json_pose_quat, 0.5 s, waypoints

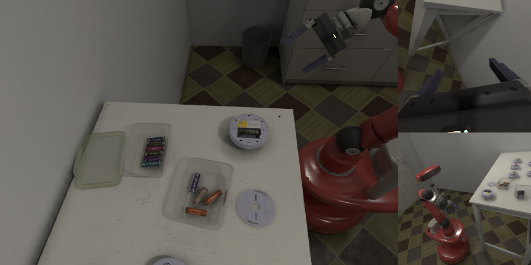R 355 -64 996, 75 18 -63, 66 -15 74, 110. Camera 550 576 1519, 12 -54 -83, -99 -11 -7
{"arm": {"position": [0.355, -0.064, 0.996], "rotation": [0.212, 0.663, 0.615, 0.371], "gripper": 0.110}}

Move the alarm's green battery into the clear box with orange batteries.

{"arm": {"position": [0.359, -0.054, 1.016], "rotation": [0.349, 0.363, 0.837, 0.213], "gripper": 0.040}}
